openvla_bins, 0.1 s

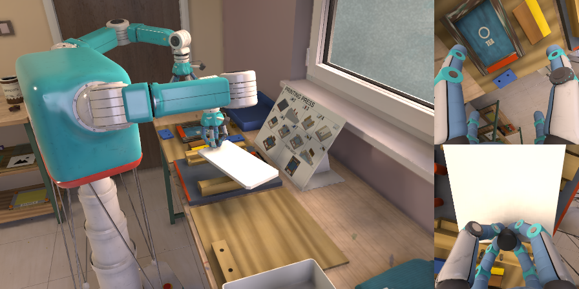R -7 -1 1201, 10 93 35, -98 3 20, 10, tips 0 -13 121, 12 0 122, 0 11 120, -11 0 121. L -141 -232 1414, 3 88 48, 54 38 -75, 126, tips 0 73 123, 73 0 123, 0 -73 123, -73 0 123. Base. Camera 703, -3 -88 -48

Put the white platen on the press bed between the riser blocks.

114 130 126 127 104 115 0 128 128 128 128 128 128 128 128 128 128 128 128 128 128 128 128 128 128 255 128 128 128 128 128 128 128 128 128 128 128 128 128 128 128
